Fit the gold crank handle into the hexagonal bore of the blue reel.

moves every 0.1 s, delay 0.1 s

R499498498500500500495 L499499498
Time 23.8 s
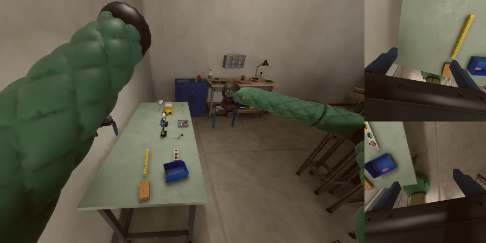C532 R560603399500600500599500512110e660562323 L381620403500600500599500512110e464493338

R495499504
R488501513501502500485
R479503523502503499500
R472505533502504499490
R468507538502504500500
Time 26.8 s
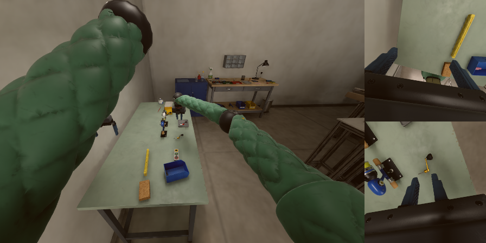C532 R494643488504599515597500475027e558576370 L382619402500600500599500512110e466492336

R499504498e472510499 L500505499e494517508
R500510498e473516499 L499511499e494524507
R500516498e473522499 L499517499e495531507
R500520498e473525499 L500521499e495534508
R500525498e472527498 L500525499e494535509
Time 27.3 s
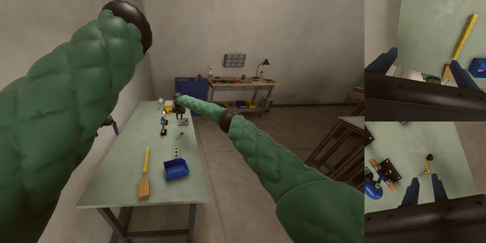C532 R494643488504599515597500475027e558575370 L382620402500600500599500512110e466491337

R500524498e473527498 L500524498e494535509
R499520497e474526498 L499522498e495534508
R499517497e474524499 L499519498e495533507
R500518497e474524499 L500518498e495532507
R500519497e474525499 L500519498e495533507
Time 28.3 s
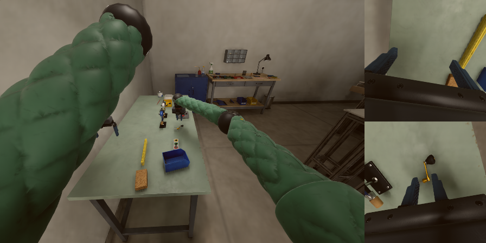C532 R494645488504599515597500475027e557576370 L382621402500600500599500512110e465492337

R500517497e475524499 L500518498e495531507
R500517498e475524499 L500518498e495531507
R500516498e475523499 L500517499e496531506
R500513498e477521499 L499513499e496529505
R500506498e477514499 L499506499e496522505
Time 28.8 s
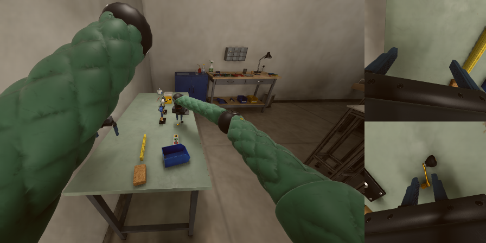C532 R494644488504599515597500475027e557575370 L382621402500600500599500512110e466492337

hold
hold
hold
hold
hold
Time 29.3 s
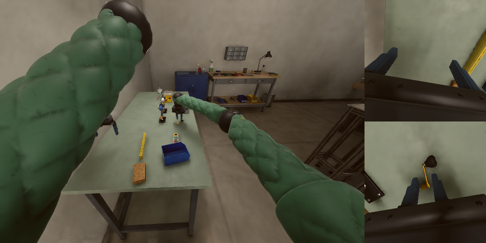C532 R494643488504599515597500475027e558575370 L382619402500600500599500512110e466492337

R500506498500501500500
R500513498
R501516498501501499500
R502514499
R501510499
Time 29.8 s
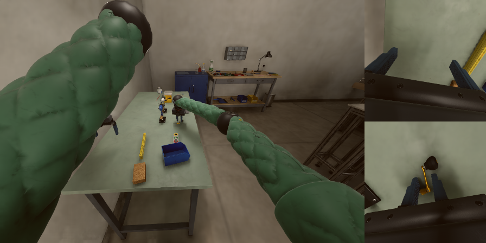C532 R494649488505599516597499474027e556578370 L382619402500600500599500512110e466492337

R500505499
R500502498
hold
L500499499
R501498498500500500473
hold
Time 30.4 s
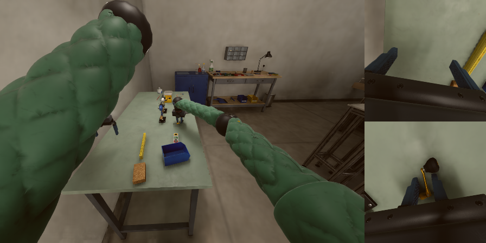C532 R494652489505599516597500474027e554580369 L382619402500600500599500512110e466492337

hold
hold
R500498497
hold
R500497497
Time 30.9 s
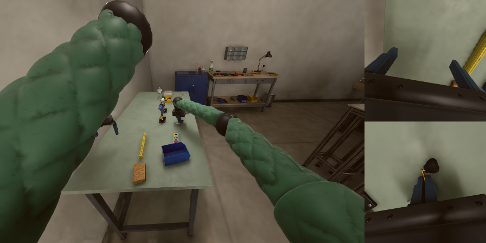C532 R494652489505599516597499474003e554579369 L382619402500600500599500512110e466492337

R500493498
R500488498
R500482498
R500479498
R500485498
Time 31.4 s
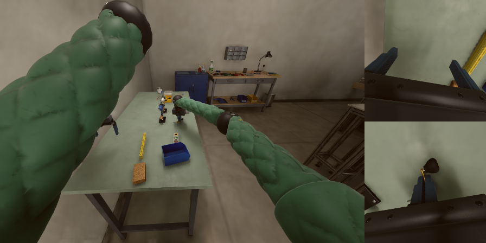C532 R494647489505599516597499474003e556578370 L382619402500600500599500512110e466492337

hold
hold
hold
hold
R500497497
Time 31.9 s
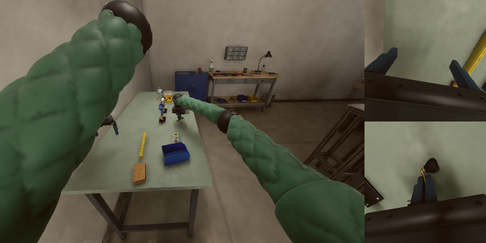C532 R494645489505599516597499474003e556576370 L382619402500600500599500512110e466492337

R500496496
hold
hold
hold
R499494500504500501500
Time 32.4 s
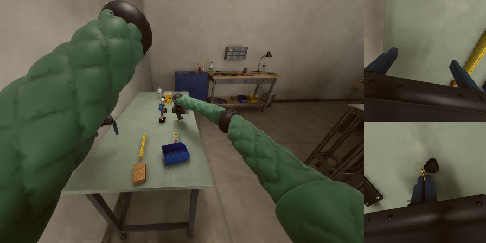C532 R494645489505599516597499474003e557576370 L382619402500600500599500512110e466492337

R499489501508500501500
R498484503512499501500
R497480504516498502500
R495479505517497502500
R494480506517498502500
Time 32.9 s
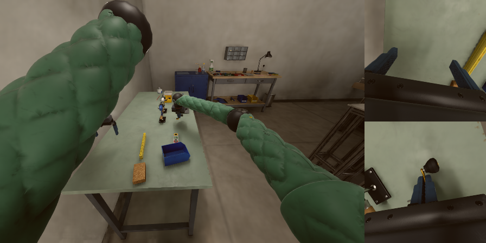C532 R493638491503593536597507476003e568574370 L382619402500600500599500512110e466492337

R492481506517498502500
R493481506517498502500
R491480506517498502500
R491480506518498501500
R490480506518498501500
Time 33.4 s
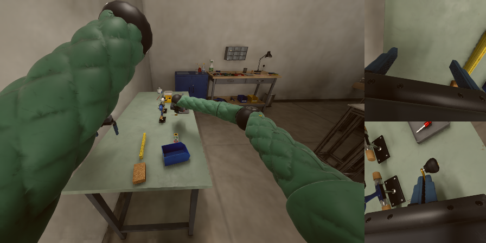C532 R489628495498577563597516483003e578571369 L382619402500600500599500512110e466492337

R489480506517498502500e496509499
R489481506517498502500
R488482506518498501500
R487482506518499501500
R487483504517499501500
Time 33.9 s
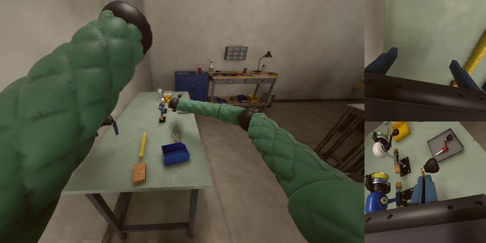C532 R484619500494553585597522493003e581572368 L382619402500600500599500512110e465492337

R488487502514498501500
R488490501511498501500e484492503
R487492500510499501500e473462508
R488492499509500500500e464443508
R495493499506500500500e464449505
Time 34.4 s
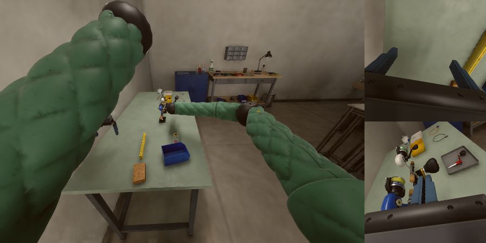C532 R477614501491531595597524501003e577566369 L382619402500600500599500512110e465492337

R501494500e473472503 L499499498
hold
hold
R500500499500500500500
L500499499
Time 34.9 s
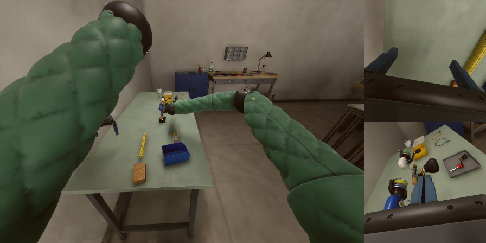C532 R477613502492527596597524502003e571549371 L382619402500600500599500512110e466492337

R498499498
R494499498500501499500
R491499498499502498500
R492499498
R495498498
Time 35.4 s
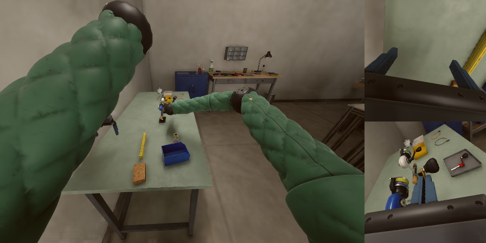C532 R474613502493528596597523500003e568549371 L382619402500600500599500512110e466492337

hold
hold
R499498498
R498497498
R498497498
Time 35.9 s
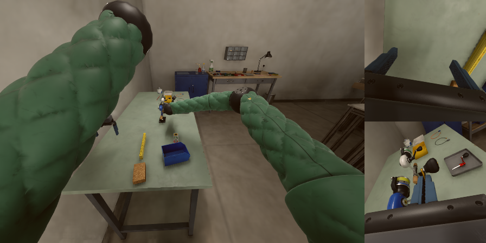C532 R473613501494528596597523500003e567549371 L382619402500600500599500512110e466492337

hold
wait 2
R499498498
hold
R498498498
R497498499
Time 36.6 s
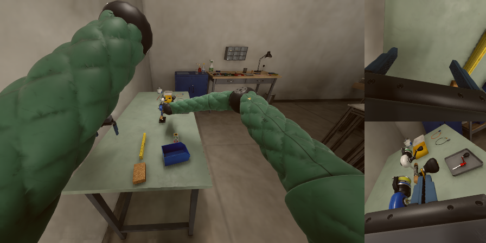C532 R473613501494528596597523500003e566549371 L382620402500600500599500512110e466492337

R497498499
R496498498500500501500
hold
hold
hold
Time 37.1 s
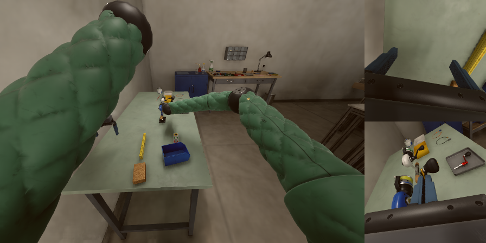C532 R471613501494528596597523500003e565549371 L382620402500600500599500512110e466492337

R498498499
R495498498
R493498498
R492498498
R491498498
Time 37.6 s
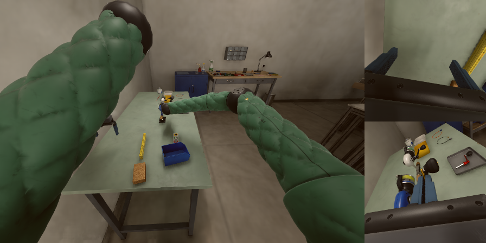C532 R469613501494528596597523500003e564550371 L382619402500600500599500512110e466492337

R491498498
R491498498
R491498498
R492498498
R493498498
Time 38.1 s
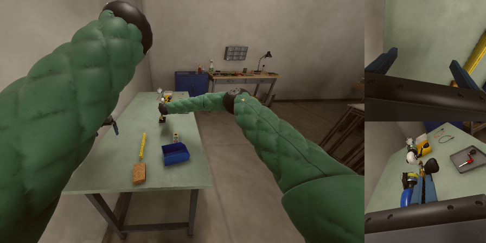C532 R465613501494528596597523499003e560550371 L382619402500600500599500512110e466492337

R493498498
R494498498
R494498498
R495498498
R497498498
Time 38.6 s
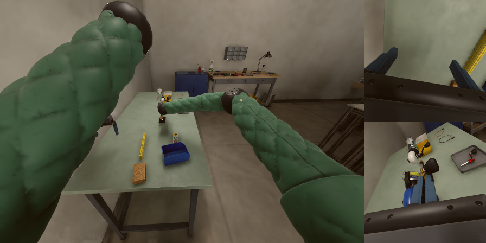C532 R463613501494529596597523499003e558551371 L382619402500600500599500512110e465492337

R499498498
R500498498
R500498498
R500498498
L500498499
hold
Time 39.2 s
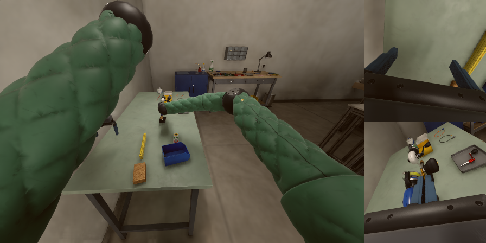C532 R464613501494528596597523499003e559551371 L382619402500600500599500512110e466492337

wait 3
R498498498
R497498498
hold
R499498498500500500510
hold
L500499499
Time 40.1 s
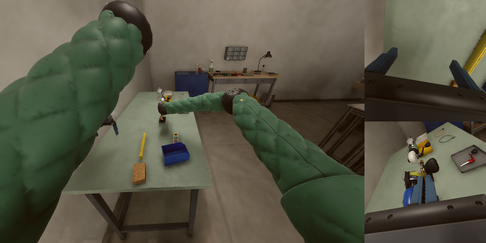C532 R464613501494528596597523499005e558551371 L382619402500600500599500512110e466492337

hold
R500498498
R502497493 L500498499
R504495487
R505492481 L500498498
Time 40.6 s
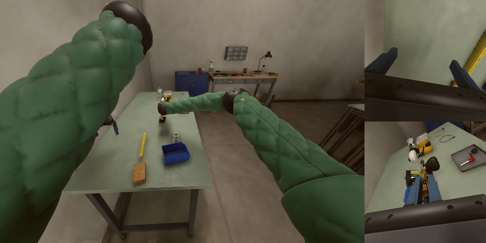C532 R464612499494528596597523499013e559550371 L382620402500600500599500512110e466492337

R506489475
R509486469e516490498
R513484466e518487498
R512485471e516492498
R509489480 L500499499
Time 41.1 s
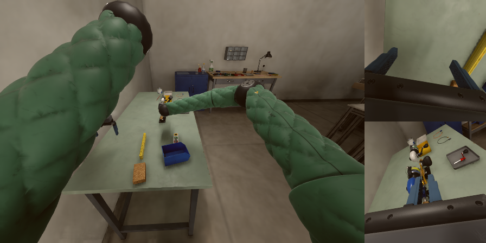C532 R468606484494528596597523500013e571542370 L382619402500600500599500512110e466492337

R505494490
hold
hold
hold
hold
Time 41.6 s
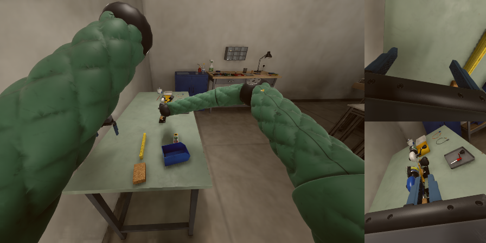C532 R470605481494528596597523499013e576539369 L382620402500600500599500512110e466493337

hold
hold
hold
hold
hold
hold
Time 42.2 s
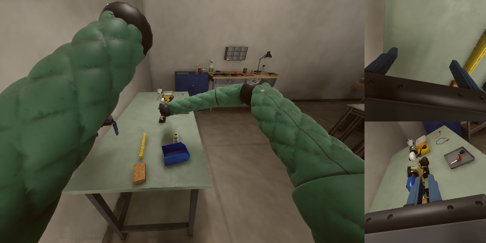C532 R470605481494528596597523499013e576539369 L382620402500600500599500512110e466493337

hold
hold
hold
hold
hold
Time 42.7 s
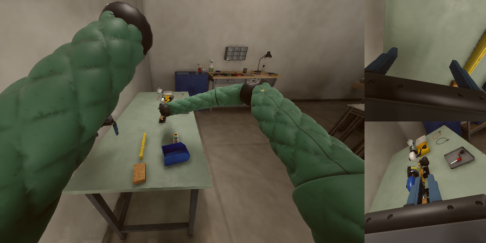C532 R470605481494528596597523499013e576539369 L382620402500600500599500512110e466493337

done
